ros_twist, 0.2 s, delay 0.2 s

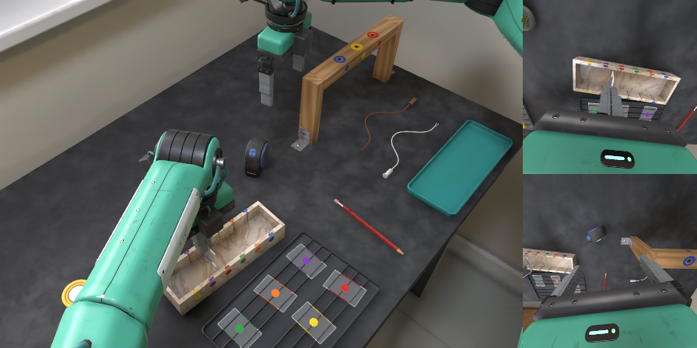R 625 -299 214, 0 0 -100, 0 -100 0, 110. L 601 13 94, 0 0 -100, -30 -95 0, 1. Camera 288 342 776, 34 -57 -75, -86 -51 0

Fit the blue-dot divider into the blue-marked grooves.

right_twist: {linear: {x: 0.000, y: 0.000, z: 0.000}, angular: {x: 0.00, y: 0.00, z: 0.00}}
right_gripper: {position: 0.110}
left_twist: {linear: {x: -0.055, y: -0.177, z: -0.007}, angular: {x: 0.00, y: 0.00, z: 0.00}}
left_gripper: {position: 0.000}
